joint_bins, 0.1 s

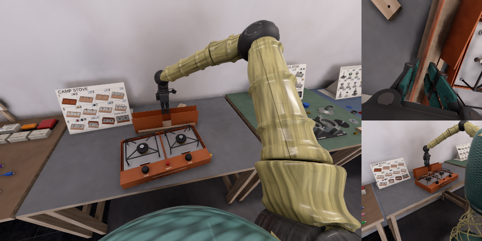R joints 118 24 41 87 -58 -60 -41, 845 -146 132, 0 0 -100, -99 12 0, 24. Torso joints 680. Base. Head -18 43. Camera 130 -26 694, 70 -23 -68, -31 -95 0

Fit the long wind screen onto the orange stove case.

128 128 128 128 128 128 128 0 128 128 128 128 128 128
